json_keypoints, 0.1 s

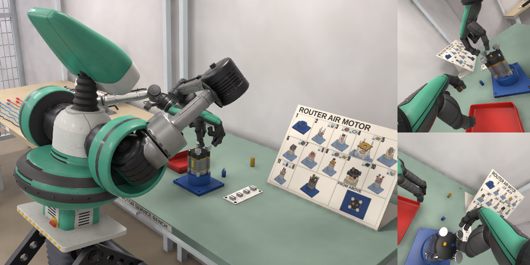R 496 -18 161, -1 -1 -100, 92 -39 0, 29, tips 14 25 124, 24 68 125, 6 68 125, -10 41 60, -22 40 53. L 567 144 121, 15 -31 -94, -37 86 -34, 68, tips 15 -5 125, 24 -88 125, 6 -88 125, -10 -40 66, -22 -39 60. Base. Camera -512 -1039 722, 64 68 -34, 73 -68 1
{"right": {"points": [497.3, -16.1, 281.1, 473.8, -8.2, 161.2, 518.4, -27.4, 161.0], "thumb": [14.4, 24.7, 124.2], "index": [24.0, 68.0, 125.2], "middle": [6.3, 68.5, 125.0], "ring": [-10.3, 41.2, 59.5], "little": [-22.2, 40.2, 53.1]}, "left": {"points": [549.2, 181.3, 233.7, 550.7, 182.1, 105.9, 583.0, 106.0, 136.1], "thumb": [14.6, -5.2, 124.6], "index": [24.2, -88.2, 125.4], "middle": [6.1, -88.2, 125.5], "ring": [-9.9, -40.1, 65.9], "little": [-21.6, -39.0, 59.8]}, "base": [0.0, 0.0, 0.000]}

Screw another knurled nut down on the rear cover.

{"right": {"points": [497.0, -17.1, 280.9, 471.6, -18.9, 161.1, 520.7, -16.6, 160.7], "thumb": [14.6, 24.3, 124.1], "index": [24.0, 68.5, 125.1], "middle": [6.3, 68.7, 125.0], "ring": [-10.3, 40.6, 65.1], "little": [-21.2, 39.4, 58.1]}, "left": {"points": [549.4, 181.3, 233.9, 551.0, 182.2, 106.1, 583.2, 106.0, 136.4], "thumb": [14.7, -4.4, 124.6], "index": [24.2, -88.3, 125.4], "middle": [6.1, -88.4, 125.5], "ring": [-9.9, -40.2, 66.0], "little": [-21.4, -39.0, 59.8]}}
